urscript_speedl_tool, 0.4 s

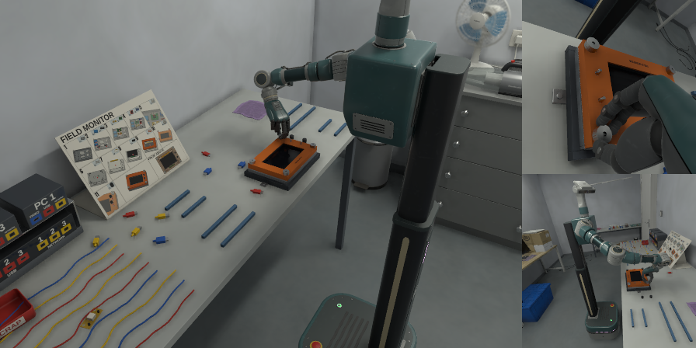R 65 846 1509, 0 100 0, 47 0 -88, 13, tips 16 31 124, 24 60 126, 6 59 125, -10 42 56, -22 41 51. Base. Camera 1715, -1 57 82, 100 2 0

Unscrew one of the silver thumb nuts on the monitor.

speedl(in_tool([0.000, 0.002, -0.001, 0.01, -0.01, -1.17]), a=5)
rq_move(214)
set_thumb([0.000, -0.043, 0.013])
set_index([0.004, 0.031, 0.009])
set_middle([-0.003, 0.017, 0.006])
set_ring([0.000, -0.003, 0.000])
set_little([0.000, 0.000, 0.000])
set_base([0.000, 0.000, 0.000])
